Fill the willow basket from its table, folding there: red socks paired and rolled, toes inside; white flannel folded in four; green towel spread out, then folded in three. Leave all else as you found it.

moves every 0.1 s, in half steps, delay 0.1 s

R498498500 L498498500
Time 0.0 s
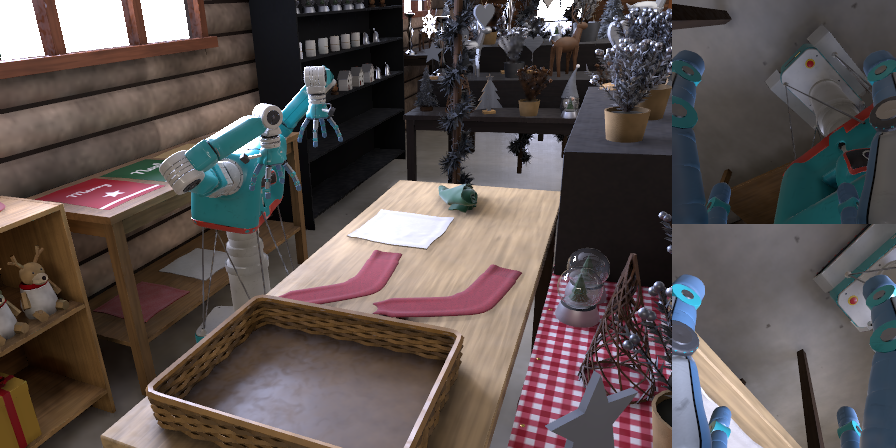C521 R447623652499600500519500598126t500427623i572500623m500572623r428500623e389597618 L479607734500600500481500402126t500573623i573500623m500427623r427500623e481567806

Lt500493503i496500502m500504502r504500502
Lt500469509i483500506m500517506r517500506
Lt500441506i464500509m500536509r536500509
Lt500422491i454500507m500546507r546500507
Lt500431480i457500502m500543502r543500502
Lt500458481i471500499m500529499r529500499
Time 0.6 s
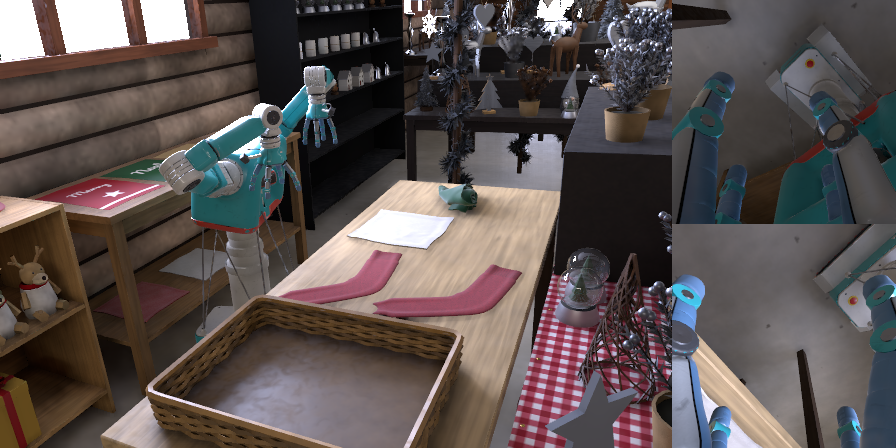C521 R447623651499600500519500598126t500427623i572500623m500572623r428500623e389597618 L479607734500600500481500402033t500507628i539500632m500461632r461500632e481567806

Li489500499m500511499r511500499
Lt500497497i498500499m500503499r503500499
Lt500501500i496500493m500509493r504500493
Lt500510505i495500479m500509478r505500479
Lt500513507i499500465m500507464r501500464
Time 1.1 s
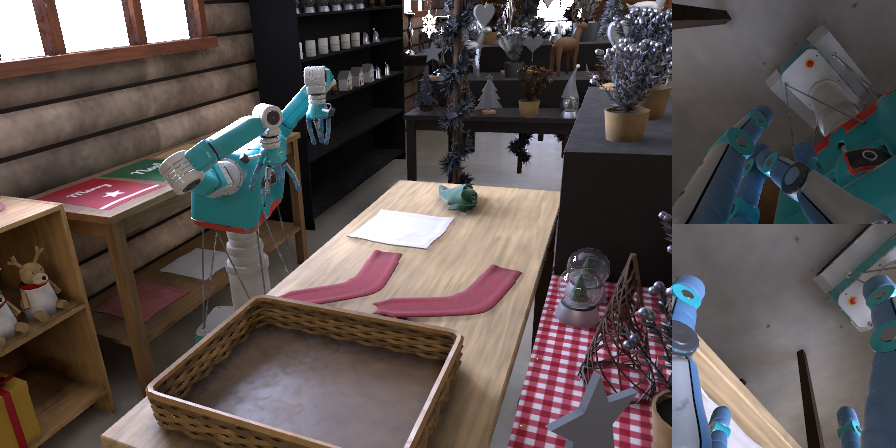C521 R447623651499600500520500598126t500427623i572500623m500572623r428500623e389597618 L479607734500600500481500402000t500483615i517500628m500480629r484500628e481567806

Lt500513507i504500469m500501465r495500467
Lt500511506i507500479m500504472r493500481
Lm500498490
Lt500504501i503500496m500497497r497500497
Lm500498498
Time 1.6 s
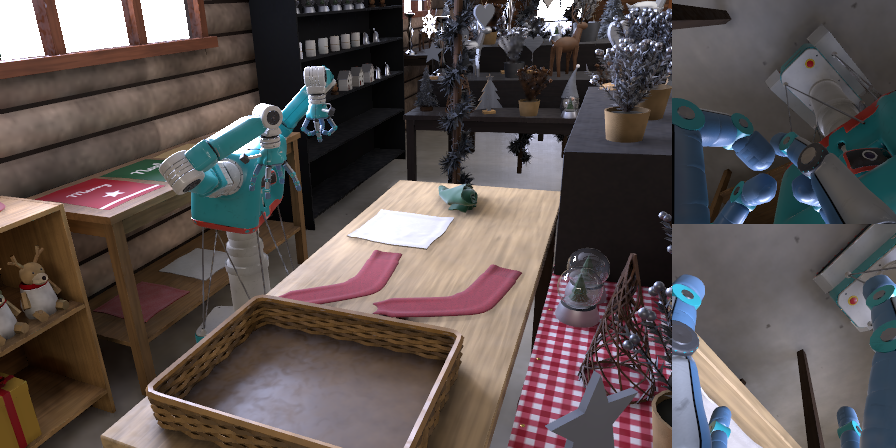C521 R447623651499600500520500598126t500427623i572500623m500572623r428500623e389597618 L479607734500600500481500402001t500497622i518500592m500483593r482500594e481567806

Rt500506503i497500501m500497501r503500501 Lt500503501
Rt500526508i483500506m500483506r517500506
Rt500554507i465500509m500465509r535500509
Rt500575494i454500507m500454507r546500507
Rt500573480i457500502m500457502r543500502
